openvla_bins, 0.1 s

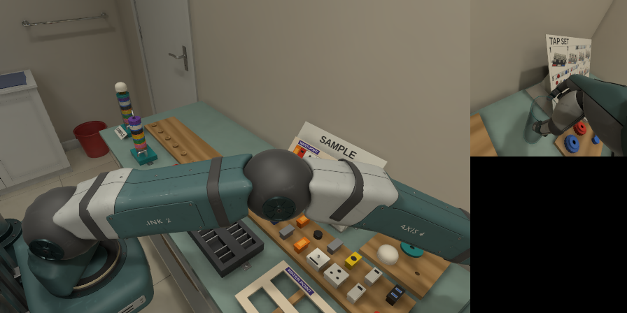R 540 278 566, 20 55 81, 87 28 -41, 35, tips 15 12 124, 15 80 125, 6 44 68. Base. Camera 718, -1 -81 -58

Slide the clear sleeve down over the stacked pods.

128 125 127 128 128 128 53 128 128 128 128 128 128 128 128 127 128 128 128
